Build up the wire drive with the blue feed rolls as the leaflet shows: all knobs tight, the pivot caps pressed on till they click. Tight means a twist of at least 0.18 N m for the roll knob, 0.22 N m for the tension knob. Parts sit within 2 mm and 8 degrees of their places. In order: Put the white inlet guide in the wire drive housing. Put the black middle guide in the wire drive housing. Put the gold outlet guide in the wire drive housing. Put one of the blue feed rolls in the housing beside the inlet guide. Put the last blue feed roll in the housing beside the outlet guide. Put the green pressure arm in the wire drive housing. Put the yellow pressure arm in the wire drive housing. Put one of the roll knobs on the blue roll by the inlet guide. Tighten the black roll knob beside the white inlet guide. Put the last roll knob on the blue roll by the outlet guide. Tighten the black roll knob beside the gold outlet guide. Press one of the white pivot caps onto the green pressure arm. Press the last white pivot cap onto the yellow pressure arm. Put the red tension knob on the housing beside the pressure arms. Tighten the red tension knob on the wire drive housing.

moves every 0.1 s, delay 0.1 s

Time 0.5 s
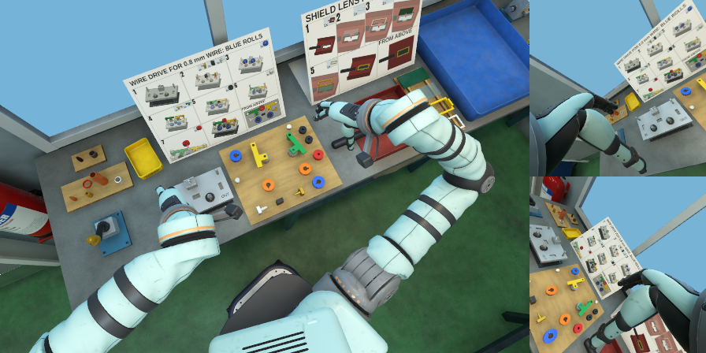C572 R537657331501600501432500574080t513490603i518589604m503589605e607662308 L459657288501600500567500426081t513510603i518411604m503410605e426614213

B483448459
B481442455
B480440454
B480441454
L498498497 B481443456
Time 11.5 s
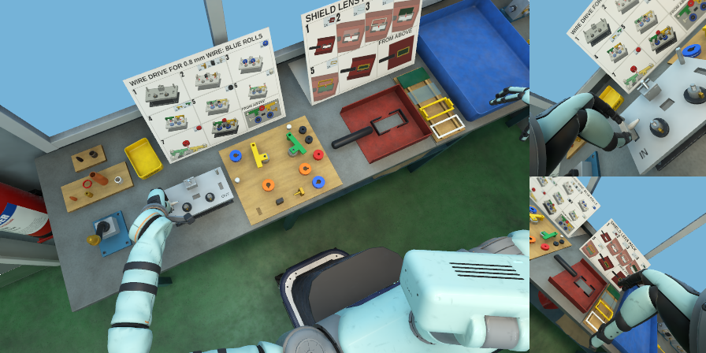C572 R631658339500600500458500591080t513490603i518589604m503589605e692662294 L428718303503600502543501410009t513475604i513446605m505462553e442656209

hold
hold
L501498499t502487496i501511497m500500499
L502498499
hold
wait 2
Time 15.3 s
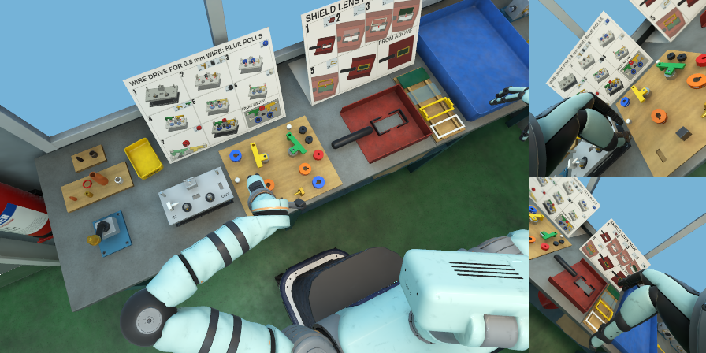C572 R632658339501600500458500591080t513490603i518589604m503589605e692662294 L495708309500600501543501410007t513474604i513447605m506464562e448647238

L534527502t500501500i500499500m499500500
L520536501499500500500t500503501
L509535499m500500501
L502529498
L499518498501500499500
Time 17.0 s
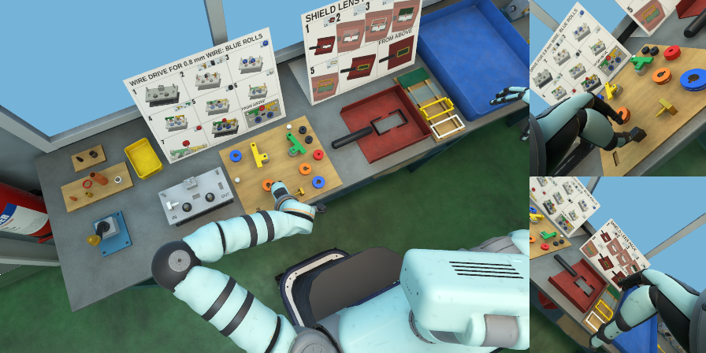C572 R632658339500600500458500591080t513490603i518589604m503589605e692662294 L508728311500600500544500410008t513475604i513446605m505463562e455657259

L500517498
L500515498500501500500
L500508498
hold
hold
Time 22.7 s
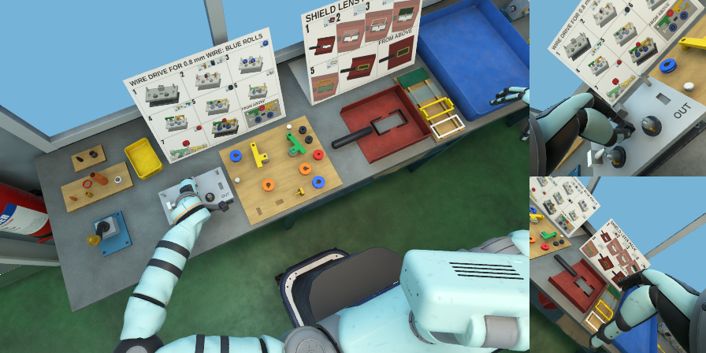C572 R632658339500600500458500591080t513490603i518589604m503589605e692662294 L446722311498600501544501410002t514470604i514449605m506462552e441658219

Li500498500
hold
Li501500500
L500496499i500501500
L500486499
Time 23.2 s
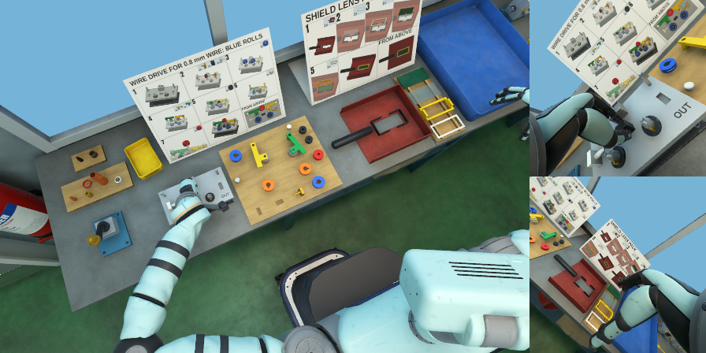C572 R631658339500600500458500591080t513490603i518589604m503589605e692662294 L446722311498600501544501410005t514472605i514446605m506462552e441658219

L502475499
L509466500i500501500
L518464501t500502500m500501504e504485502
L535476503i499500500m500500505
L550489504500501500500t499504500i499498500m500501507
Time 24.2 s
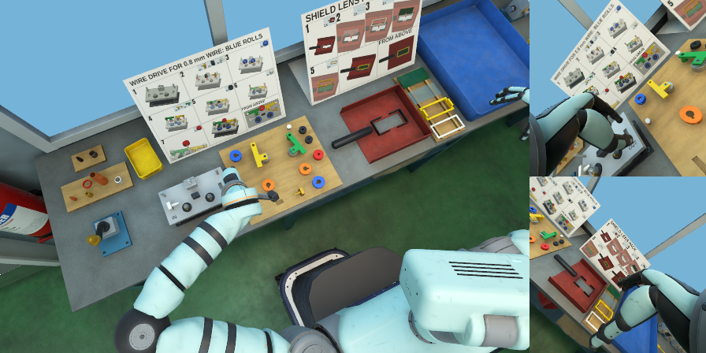C572 R632658339501600500458500591080t513490603i518589604m503589605e692662294 L479707314499600501543501410015t512479604i513441605m506463560e445650233

L558498504500501499500m500500501e523488545
L558499504e528489546
L556502504500501499500e532488544
L550511504e533496542
L541521503
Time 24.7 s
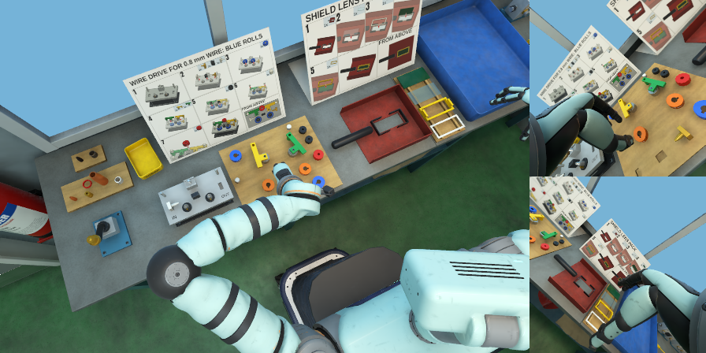C572 R632658339500600500458500591080t513490603i518589604m503589605e692662294 L511707317500600500542500409016t512480604i513441605m506463562e459643258

L527531501
L513537500
L504533498
L500524498
L500512498
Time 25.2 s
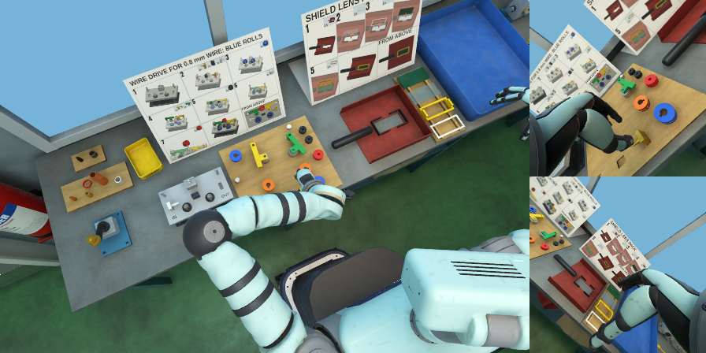C572 R632658339500600500458500591080t513490603i518589604m503589605e692662294 L525724319500600500542500409016t512480604i513441605m506463562e470651273

L500503498
hold
hold
L499507499500499500500
L499516498500498500500
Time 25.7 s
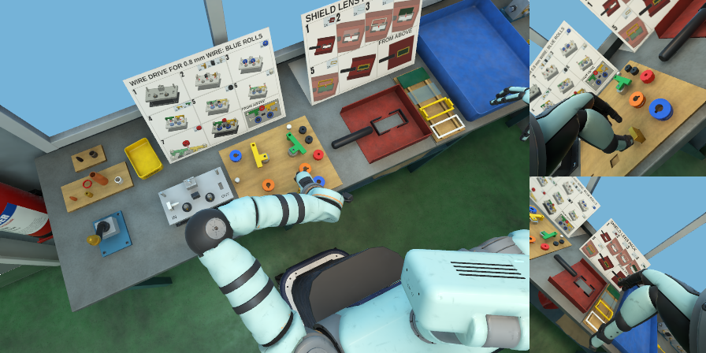C572 R632658339500600500458500591080t513490603i518589604m503589605e692662294 L525728319500600500541500409016t512480604i513441605m506463562e470654274

L500518498500498500500
L500515499
L500508498
L500501498
hold
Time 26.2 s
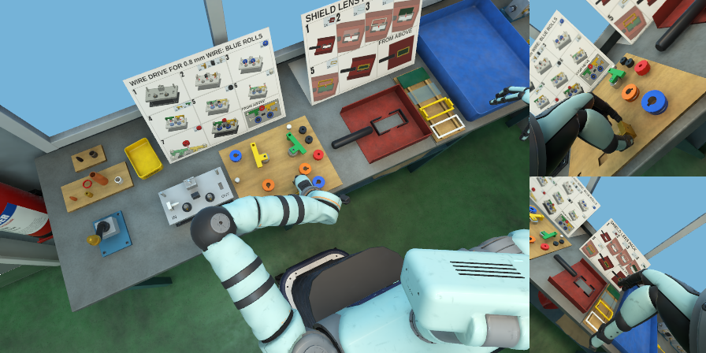C572 R632658339500600500458500591080t513490603i518589604m503589605e692662294 L525736318500600500544500410016t512480604i513441605m506463562e471659277

Lt500497500i500503500
Lt500495500i500505500
Lt500495500i500505500
Lt500495500i500505500
Lt500499500i500502500
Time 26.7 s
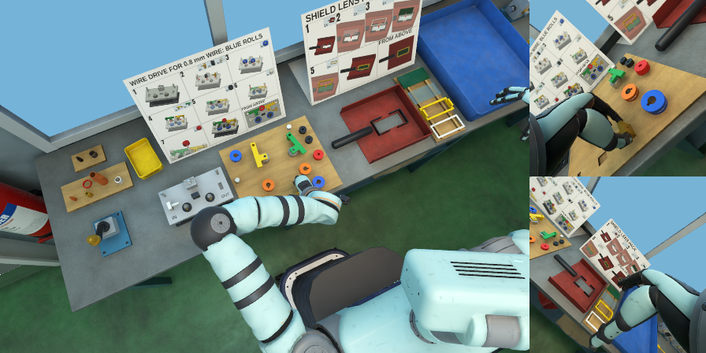C572 R632658339500600500458500591080t513490603i518589604m503589605e692662294 L525736318500600500544500410010t513477605i513445606m506463562e471659277

Lt501494498i501507498
Lt501489496i502511496m500500497
Lt501486496i502513496
Lt501487496
Lt501487496i502513496m500500497
hold
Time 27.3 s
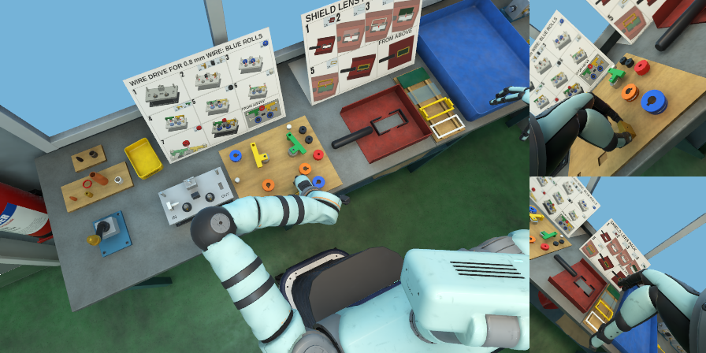C572 R632658339500600500458500591080t513490603i518589604m503589605e692662294 L525736318500600500544500410008t513476604i513446605m506463559e471660277

Lm500500497
hold
L499496499m500500498
L499486499
L500474498m500500498
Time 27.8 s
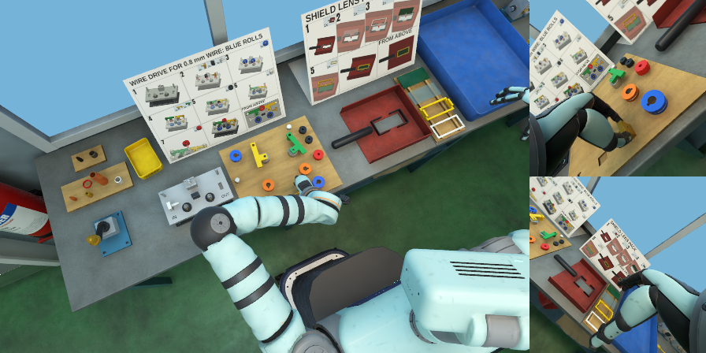C572 R632658339500600500458500591080t513490603i518589604m503589605e692662294 L525735318500600500544500410008t513475604i513446605m506463556e471659276

L499464498
L497457499
L489455499m500499499
L479458499
L464468499
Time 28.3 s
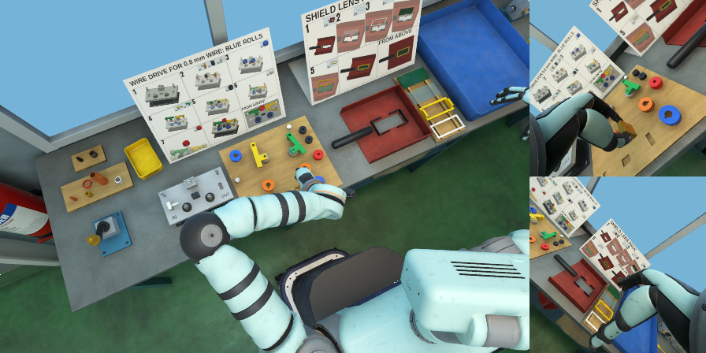C572 R632658339500600500458500591080t513490603i518589604m503589605e692662294 L523717318500600500544500410008t513475604i513446605m506463554e468646270

L452479500
L445489500
L442496499
L441498499500501500500
L441499499
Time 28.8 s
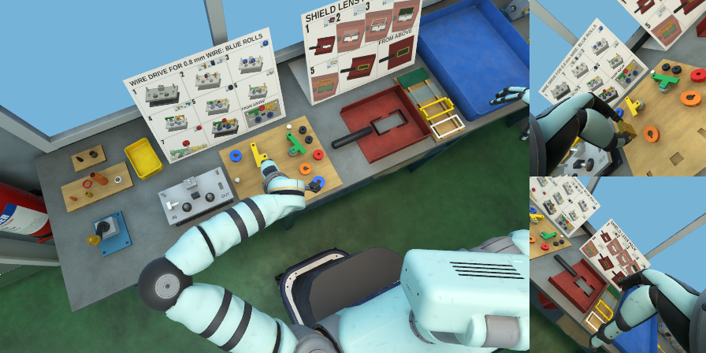C572 R631658339500600500458500591080t513490603i518589604m503589605e692662294 L497707319501600500543500410009t513475604i513446605m506462553e452646249

L442499500
L444501500
L454511499
L467521499
L483524499
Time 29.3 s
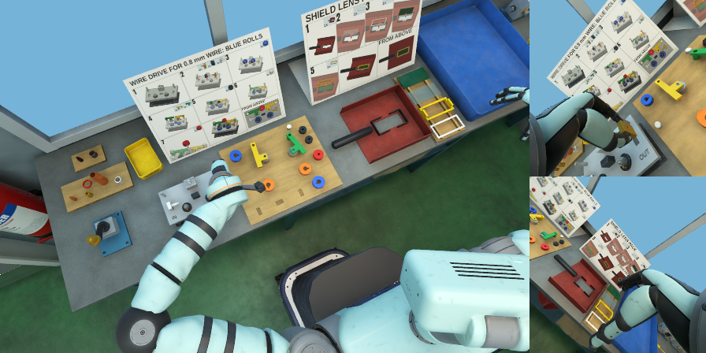C572 R632658339500600500458500591080t513490603i518589604m503589605e692662294 L467709319501600500543499410009t513475604i513446605m506462553e444653231

L496522499
L501513499
hold
hold
hold
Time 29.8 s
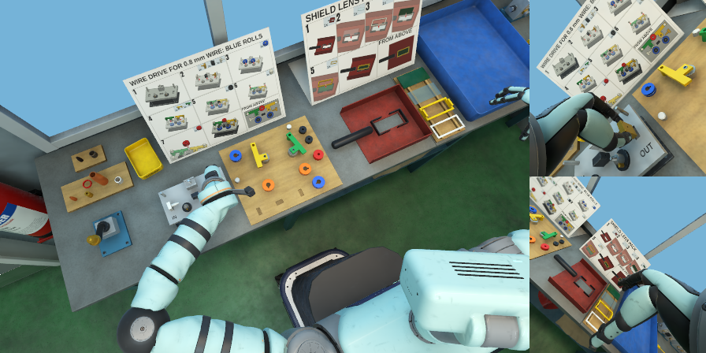C572 R632658339500600500458500591080t513490603i518589604m503589605e692662294 L463719319501600500543499410009t513475604i513446605m506462553e443657231

hold
hold
L501498499
hold
L501498499
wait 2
L500499499
L500500499500500501500
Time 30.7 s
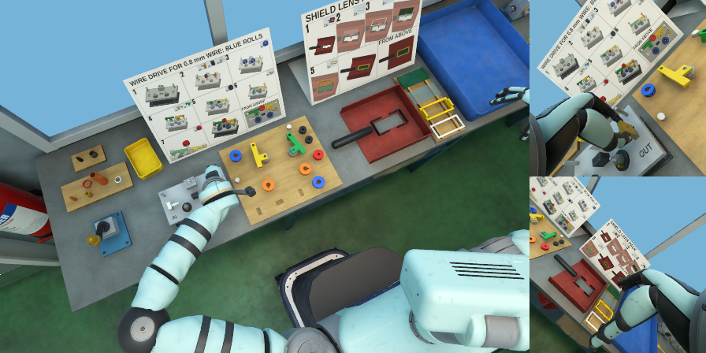C572 R632658339500600500458500591080t513490603i518589604m503589605e692662294 L463719319500600500543500410009t513475604i513446605m506462553e443657231

L500503499
L500505499
L500506499
L500506499
L500503499
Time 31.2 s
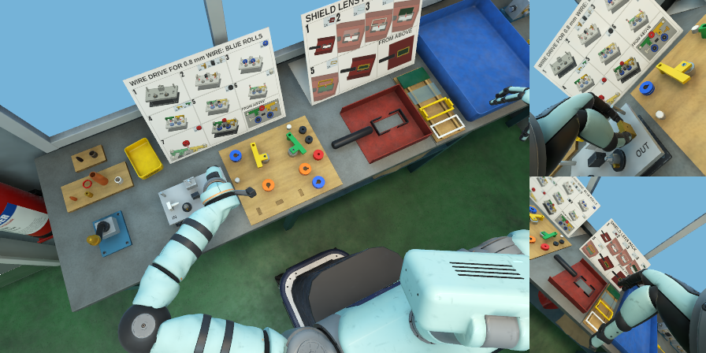C572 R632658339500600500458500591080t513490603i518589604m503589605e692662294 L463722319500600500543500410009t513475604i513446605m506462553e443658232

L500500499
hold
hold
Lt501494498i501507498
Lt500499500i500501500
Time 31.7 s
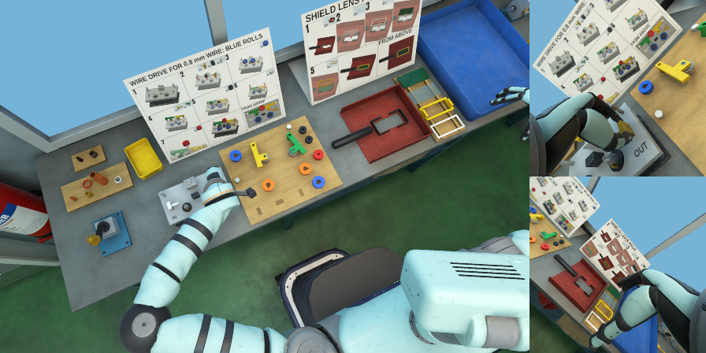C572 R632658339500600500458500591080t513490603i518589604m503589605e692662294 L463722319500600500543500410009t513475604i513446605m506462553e443659232

Lt500501500i500499500
Lt500501500i500498500
Lt500501500i500498500
Lt500501500
Li500499500
hold
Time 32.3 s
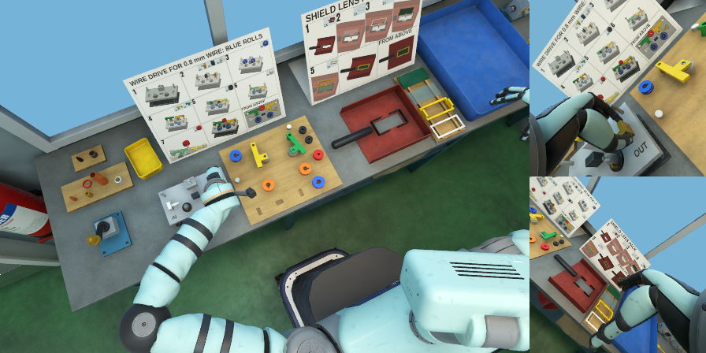C572 R632658339500600500458500591080t513490603i518589604m503589605e692662294 L463722319500600500543500410013t513478604i513444605m506462553e443659232

L500492499
L500480498
L501469503501497500500i500499500m500501502
L504463511500491500500m500501504
L507470521500483500500t500501500m500500505e513482530
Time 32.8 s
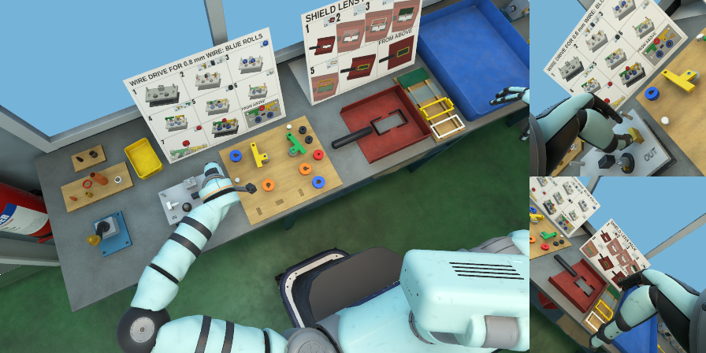C572 R631658339500600500458500591080t513490603i518589604m503589605e692662294 L463713321500600500546500411013t513479604i513443605m506463554e443656232

L510484532500475500500m499500505e520486548
L512495538500471500500t500506500i500495500m499500505
L513500539500470500500t500510500i500491500m500501503
L512509536500471501500m500500503
L511522532501473501500i500495500
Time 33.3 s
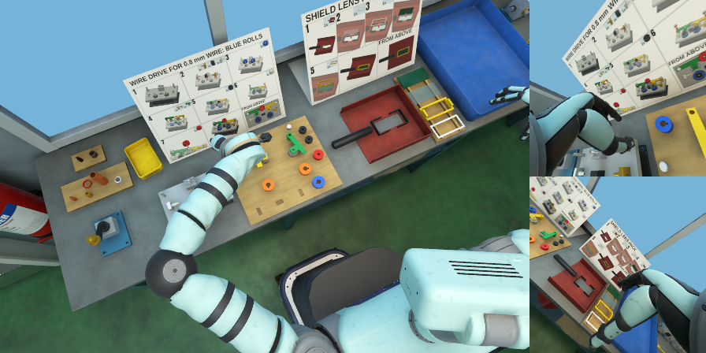C572 R632658339501600500458500591080t513490603i518589604m503589605e692662294 L469708340501600499582499443023t512485604i513436605m505463561e455650256

L508533524501480501500m500500501
L504540512501489501500
L501539503501496500500
L499532499501499500500
L500520498
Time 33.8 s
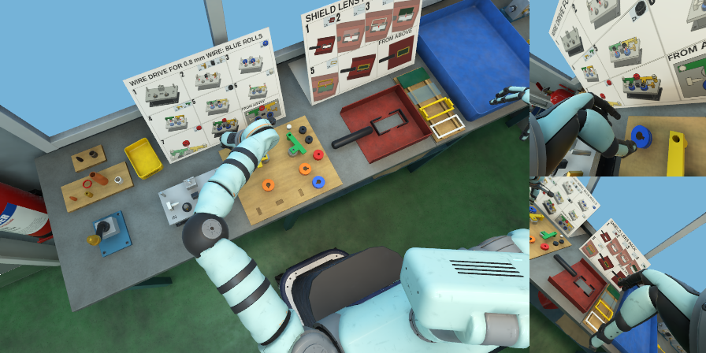C572 R632658339500600500458500591080t513490603i518589604m503589605e692662294 L472727349500600499594499466028t512489604i513433605m505463562e467659273

L500508499
L500501499
hold
hold
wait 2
L499499498
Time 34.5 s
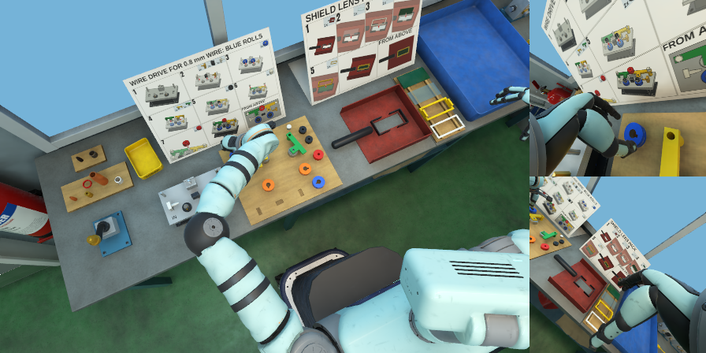C572 R632658339500600500458500591080t513490603i518589604m503589605e692662294 L472731349500600500594500466028t512489604i513433605m505463562e467662274

hold
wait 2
L500507497
L501515497
L501517498
L500515498
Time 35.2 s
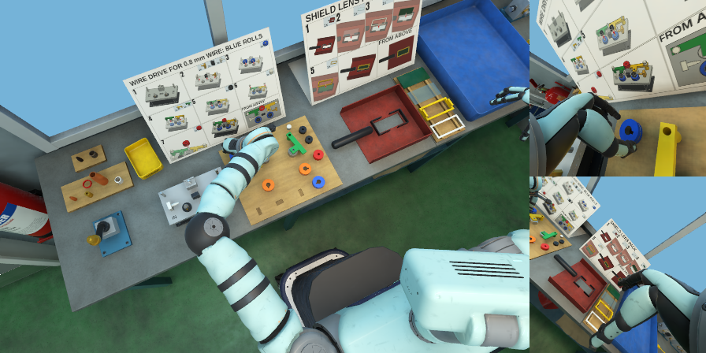C572 R632658339500600500458500591080t513490603i518589604m503589605e692662294 L473735348500600500594500466028t512489604i513433605m505463562e467664275

L499508498
hold
hold
Lt500497500i500503500
Lt500494500i500505500
Li500505500
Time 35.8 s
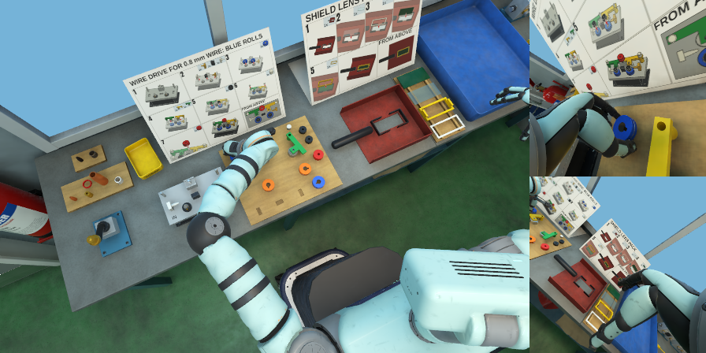C572 R632658339500600500458500591080t513490603i518589604m503589605e692662294 L473739348500600500594500466026t512488604i513434605m505463562e467667275

Lt500495500i500505500
Lt500498500
Lt501490499i501511498m500500498
Lt501482496i502518495m500500497
Lt502480495i503520494
Lt502478494i503521494m500500497
hold
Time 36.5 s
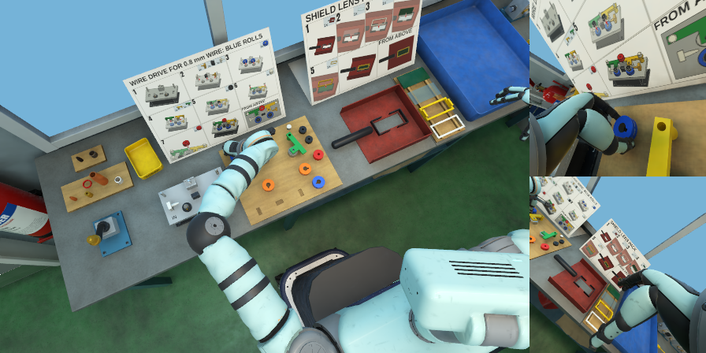C572 R632658339500600500458500591080t513490603i518589604m503589605e692662294 L472739348500600500594500466020t513484604i513439605m505463560e467667275

Lm500500497
Lt502479495
hold
L500497499m500500498
L500488499
L500476498
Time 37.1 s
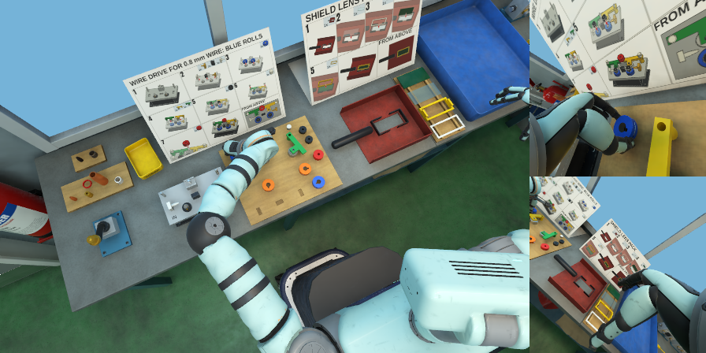C572 R632658339500600500458500591080t513490603i518589604m503589605e692662294 L473738348500600500594500466020t513484604i514439605m505463555e467667275

L500466498m500499498
L500458498
L499455498
L497457496499502500500
L490461487500510500500
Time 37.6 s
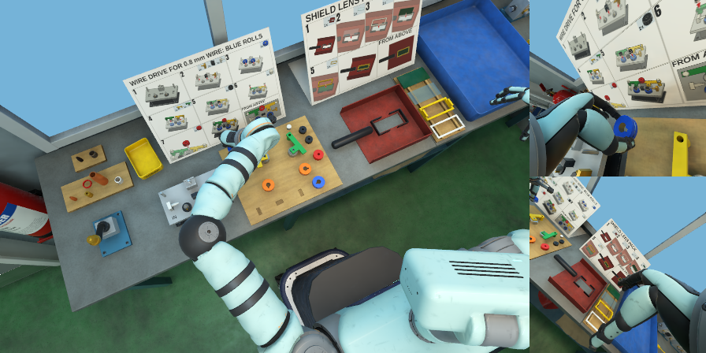C572 R632658339500600500458500591080t513490603i518589604m503589605e692662294 L472718348500600500594500465021t513484604i514439605m505462553e466657272

L483466477500518500500
L477479468500524500500
L474492464500527500500e465500446
L473498462500529499500
L473499462499530499500
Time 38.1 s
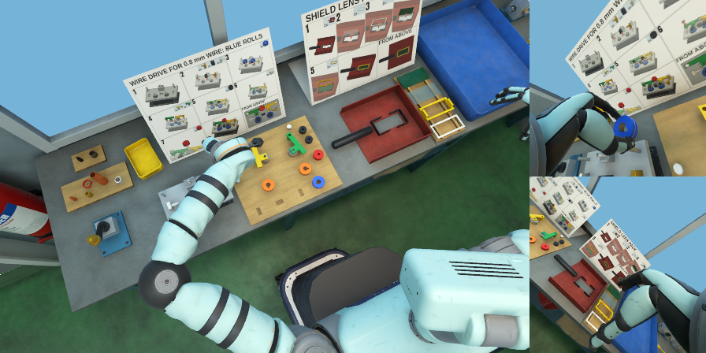C572 R631658339500600500458500591080t513490603i518589604m503589605e692662294 L462707334500600501573500432021t513484604i514439605m505462553e452651251

L473499463499529500500
L473499463500529500500
L473500462500530499500
L473501462500529499500
L474506465500528500500
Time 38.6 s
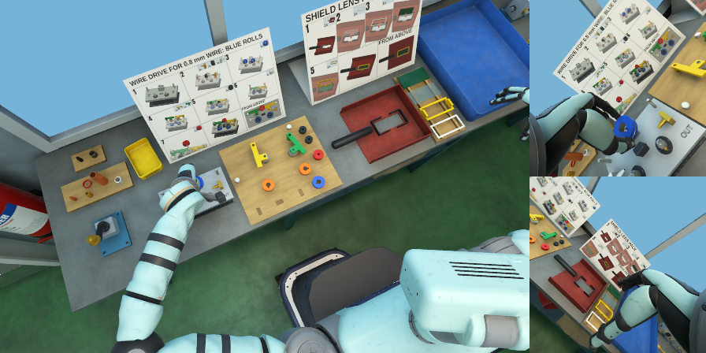C572 R632658339500600500458500591080t513490603i518589604m503589605e692662294 L447707314500600500526500403021t513484604i514439605m505462553e442654220

L477512469500525500500
L485518480500516499500
L493520491500507499500
L498513497500502500500t503479494
hold
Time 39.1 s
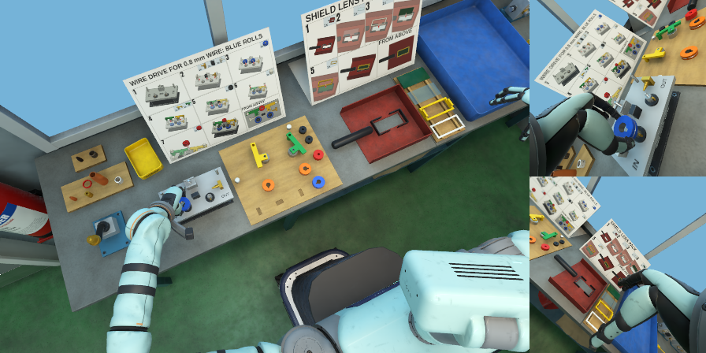C572 R631658339500600500458500591080t513490603i518589604m503589605e692662294 L439716303501600500495500400021t513484604i514439605m505462553e442657208

hold
L501498498
hold
hold
L501498500
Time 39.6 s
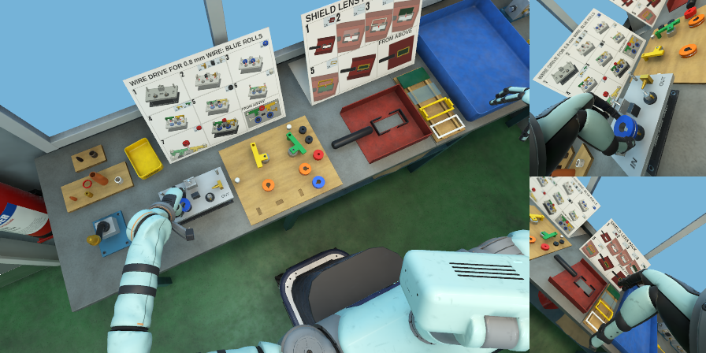C572 R631658339500600500458500591080t513490603i518589604m503589605e692662294 L439716302500600500495500400020t514484604i514439605m505462553e442657208

L502498500
hold
hold
hold
L500500499
L500501500500499501500
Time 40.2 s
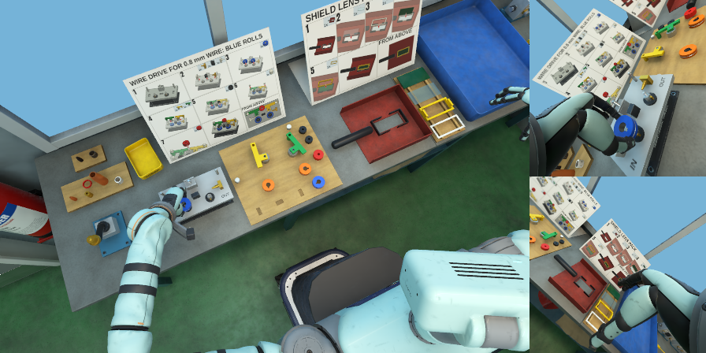C572 R631658339500600500458500591080t513490603i518589604m503589605e692662294 L439716303500600500495500400020t514484604i514439605m505462553e442657208

L501504500
L501507499
L500508498
L500508499
L501508499
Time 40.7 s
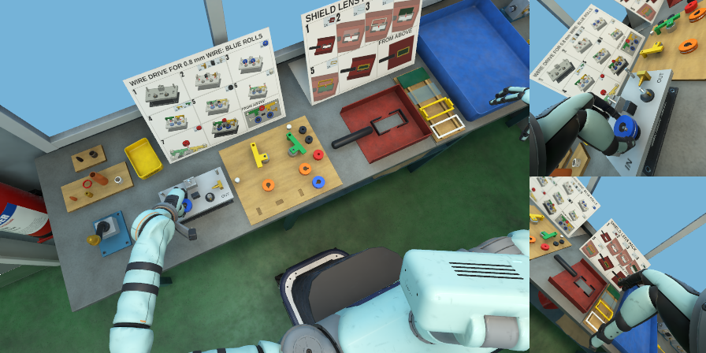C572 R631658339500600500458500591080t513490603i518589604m503589605e692662294 L439720303500600500496500400020t514484604i514439605m505462553e442658209

L501507499
L500504499
L500500499
hold
hold
Lt502484497i501515497
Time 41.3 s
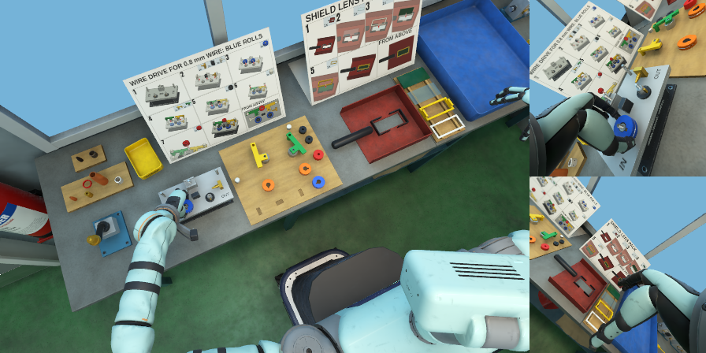C572 R632658339500600500458500591080t513490603i518589604m503589605e692662294 L439723303500600500496500400020t514484604i514439605m505462553e442659209

Lt500495499i500505499
Lt500501500i500499500
Lt500501500i500499500
Lt500502500i500499500
Lt500502500i500498500
Lt500502500i500498500
hold
L501496499m500501504
L501486499t499501500m500500505
L501475499t499500500i499499500m500500505
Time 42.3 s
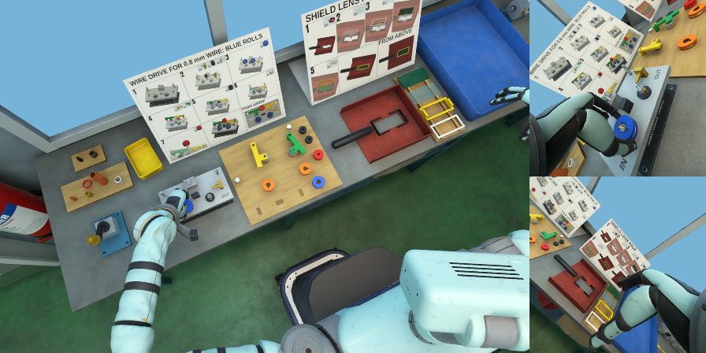C572 R631658339500600500458500591080t513490603i518589604m503589605e692662294 L439722303500600500496500400026t514488604i514435605m505463555e442659209

L507466501500501500500m500500505
L516462503500504500500m500501504
L533474507500509500500
L550488511500513500500t500501500i500499500m500500502e500495516
L557496513499515499500
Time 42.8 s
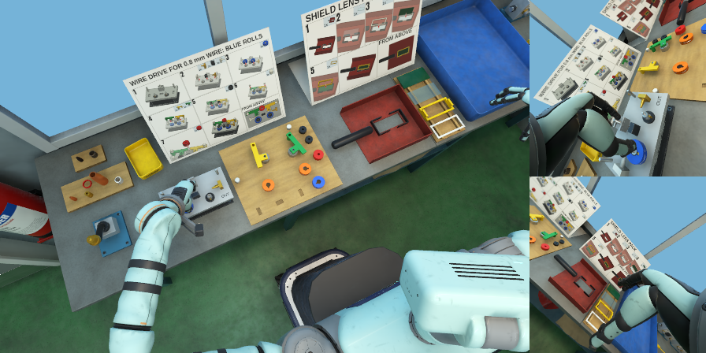C572 R631657339500600500458500591080t513490603i518589604m503589605e692662294 L450708305499600500486500401026t513488604i513434605m505464561e442656209

L558498514500516499500
L558499513500516500500
L558499512500515500500
L558498512500515499500
L558498513501516499500
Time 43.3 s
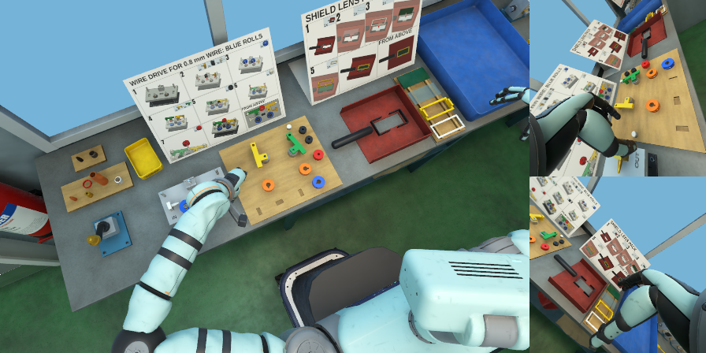C572 R631658339500600500458500591080t513490603i518589604m503589605e692662294 L482707313499600499459499409028t513488604i513433605m505463562e442655224

L558498513501516499500e510499542
L558499512500515499500
L558498512500515499500
L557499513501515499500
L556501513501515499500
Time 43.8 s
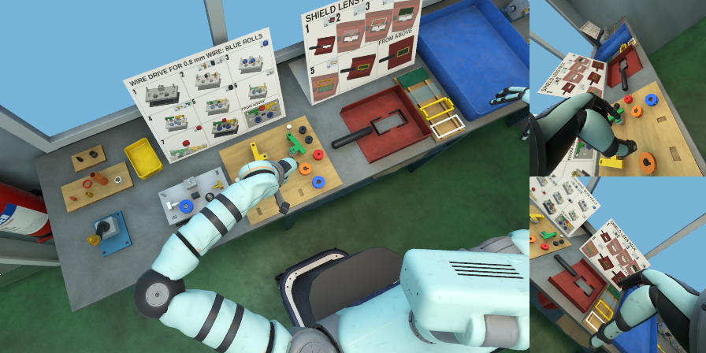C572 R632658339500600500458500591080t513490603i518589604m503589605e692662294 L514707321500600499434499425028t513489604i513433605m505463562e448656247

L554505512501515499500
L545516509501512499500
L533529506501509500500
L518537503501505500500
L506539501
